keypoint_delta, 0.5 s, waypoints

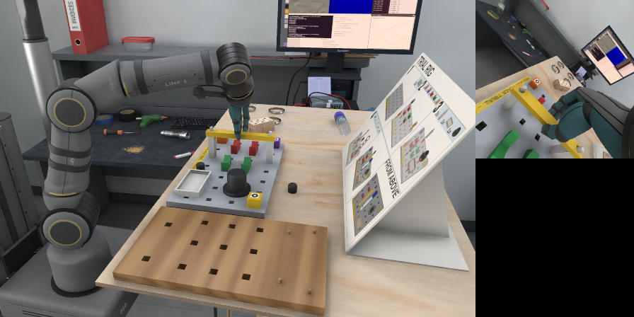R 2 351 850, 1 100 1, 21 -1 98, 17, tips 12 23 104, 17 53 106, 4 53 105. Base. Camera 438, 0 44 90, 100 1 0

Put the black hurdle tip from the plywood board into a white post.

R499489500498500489503500510t500495500i500507500m500506500
